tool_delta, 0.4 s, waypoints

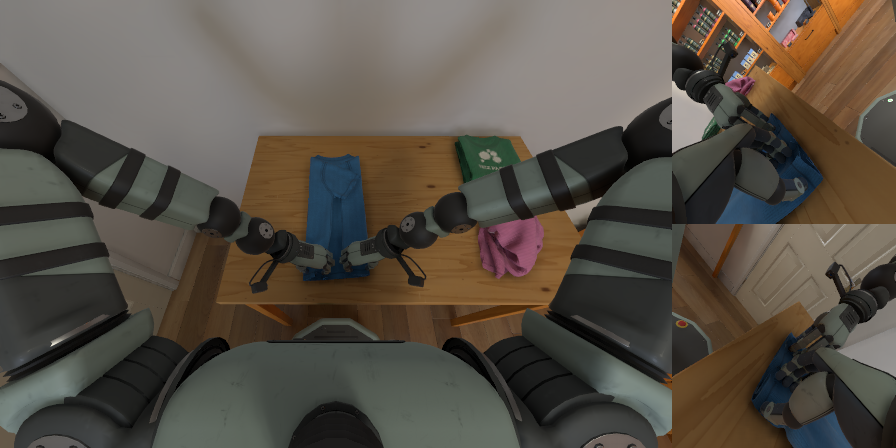R 57 548 187, -1 100 0, -100 -1 -1, 31, tips 12 17 104, 18 61 105, 3 61 105, -11 62 102. L -52 549 179, 1 100 0, -100 1 -3, 31, tips 13 -17 104, 17 -60 105, 4 -61 104, -10 -62 102. Base. Head 0 60. Camera 564, 0 87 50, 100 0 0

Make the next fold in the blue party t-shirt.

R499499504501500500497t500503500i500498501m500497501r500496500 L502501505499501500497t500497500i501502501m500502501r500504500 B500500500
